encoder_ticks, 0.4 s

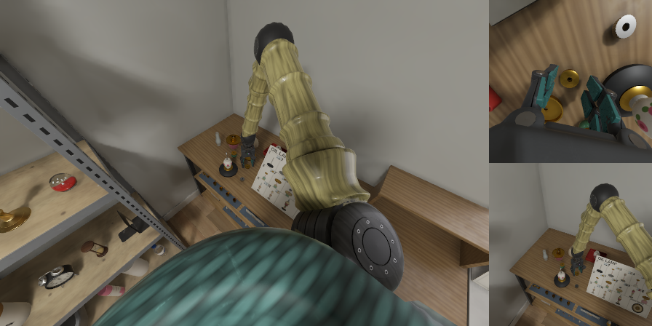R joints 114 28 -6 98 -21 -14 21, 651 -505 43, 0 0 -100, 49 87 0, 54. Torso joints 794. Base. Head -39 50. Camera 111 -49 879, 50 -40 -76, -62 -78 0
3341,2369,1976,3157,1815,1888,2286,54,794,0,0,2048,1609,2614

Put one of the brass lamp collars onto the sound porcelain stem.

3317,2371,1984,3142,1816,1895,2284,54,794,0,0,2048,1610,2613
